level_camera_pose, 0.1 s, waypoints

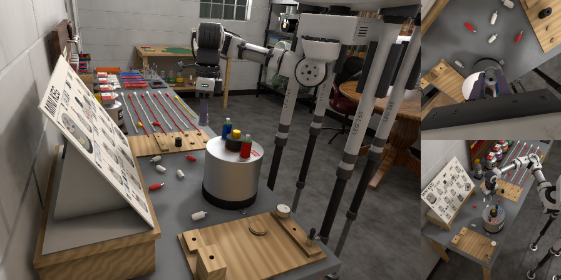R 1 286 752, -1 100 -1, 5 1 100, 24. Base. Camera 518, 3 43 90, 100 -7 0
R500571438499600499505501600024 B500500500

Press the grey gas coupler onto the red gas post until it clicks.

R510566429500600499506501600015
